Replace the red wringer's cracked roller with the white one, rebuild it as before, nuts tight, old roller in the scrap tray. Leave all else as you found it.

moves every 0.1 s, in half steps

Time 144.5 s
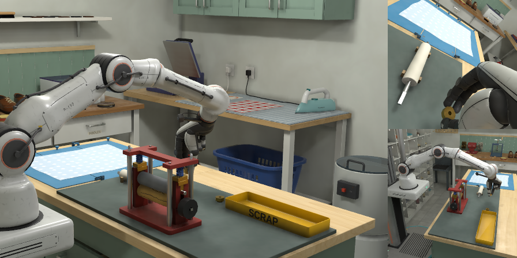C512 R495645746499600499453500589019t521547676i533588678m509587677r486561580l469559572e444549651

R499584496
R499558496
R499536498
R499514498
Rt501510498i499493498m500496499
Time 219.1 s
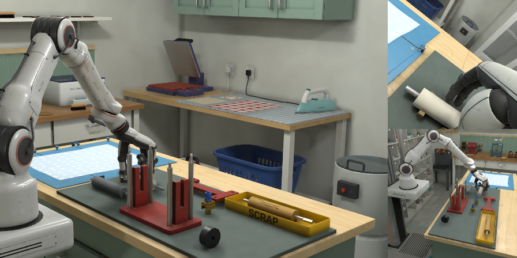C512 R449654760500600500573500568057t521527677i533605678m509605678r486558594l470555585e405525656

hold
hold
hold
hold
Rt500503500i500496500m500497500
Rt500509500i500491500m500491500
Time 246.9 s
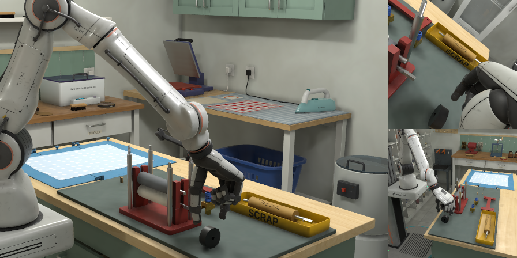C512 R511639625491599492574512566047t521520676i521613678m508562605r486557594l470556585e417506599

R499500498507500502500
R501500498512502507500
R502500493520504511500
R502502493526504511500
R502512493526502511500
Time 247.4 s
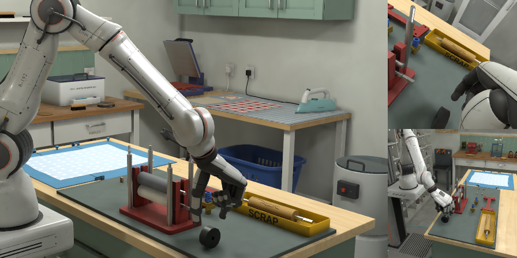C512 R511640625485599506574508566047t521520676i521613678m508562605r486557594l470556585e422508596

R501524496524502510500
R501542498516502506500
R499554498507502502500
R498548501502502501500
R498534501
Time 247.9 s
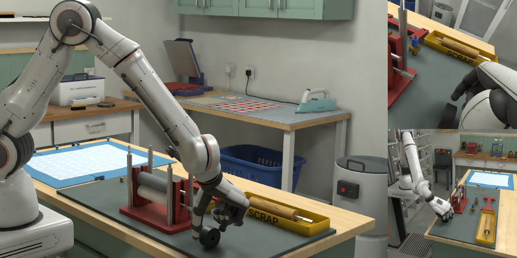C512 R511651625479596518575504566047t521520676i521613678m508562605r486557594l470556585e433514593

R498516499
hold
hold
hold
Rt500505500i500497500
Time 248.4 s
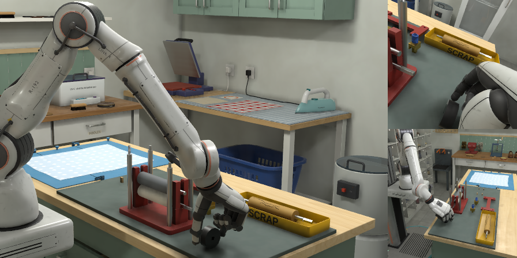C512 R511653625479596518575504566046t521520676i521613678m508562605r486557594l470556585e434515592

Rt500510500i500492500
Rt500513500i500488500
Rt500510500i500488500
Rt501502500i501497500
Rt502511498i502489498m500500497r500500497l501500497
Rt502522495i502479495m500500495r500500496
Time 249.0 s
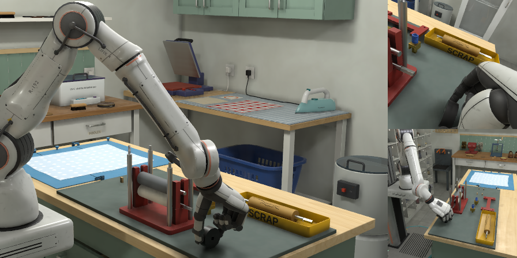C512 R511653625479596518575504566031t522530677i522604678m509562604r486557593l470556584e434515593

Rt502526494i503475494r500500496l501501496
R498496501t502527493i503473493m500500495r500500496l501501496
R499484504m500500496r500500496
R497472511499500502500m500500496r500501496l500501497
R493468529495498505500i503472493m501500496r500501496l500501497
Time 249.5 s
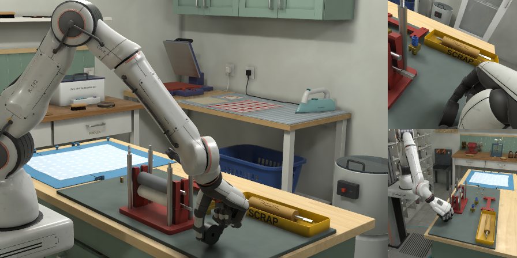C512 R511650626479596518575505566029t522532676i522603678m509562597r486557586l470557578e433514593

R490468546491498511500m501500496r500501496l500501497
R487468564487498514500m500500496r499501496l500501497
R484468569487496514500m500501496r499501497l500501497
R481478559493496510500
R477488544m500502498r500502498l500501498
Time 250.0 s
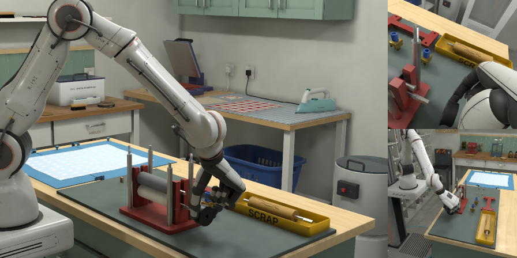C512 R507643640468594508572519567029t522532676i521603678m509563590r486559581l469559573e428511601

R476494532499500502500
R479496522
R487498514502500499500
hold
hold
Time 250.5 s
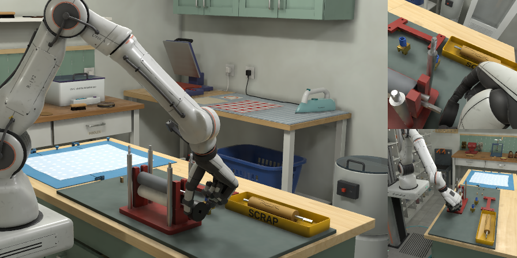C512 R503642645468594507572520567030t522532676i521603678m509564589r486560580l469560572e426510603

hold
R498498499
hold
R498498499
R498498499
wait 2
R496498501501496496500t501526493r499501499
